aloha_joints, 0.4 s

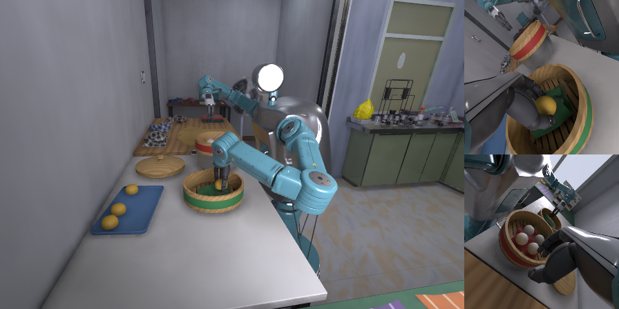R joints 142 82 -99 114 135 -89 -50, 392 -308 1003, 0 0 -100, 1 100 0, 40, tips 15 19 124, 21 74 125, 4 74 125. L joints 55 73 -31 129 108 -73 -37, 399 231 863, 0 -4 -100, -9 100 -4, 42, tips 15 -19 124, 21 -75 126, 4 -75 126. Torso joints 154. Base. Camera 512 987 1274, -18 -92 -36, -98 18 3
[0.958, 1.275, -0.546, 2.249, 1.889, -1.278, -0.651, 0.43, 0.015, -0.019, 0.124, 0.021, -0.075, 0.126, 0.004, -0.075, 0.126, 2.470, 1.427, -1.722, 1.986, 2.363, -1.546, -0.864, 0.42, 0.015, 0.019, 0.124, 0.021, 0.074, 0.125, 0.004, 0.074, 0.125, 0.154, 0.000, 0.000, 0.000]

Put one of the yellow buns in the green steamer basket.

[0.879, 1.286, -0.573, 2.263, 1.838, -1.211, -0.694, 0.40, 0.015, -0.021, 0.124, 0.021, -0.074, 0.125, 0.004, -0.075, 0.125, 2.470, 1.427, -1.722, 1.986, 2.363, -1.546, -0.864, 0.42, 0.015, 0.019, 0.124, 0.021, 0.074, 0.125, 0.004, 0.074, 0.125, 0.154, 0.000, 0.000, 0.000]
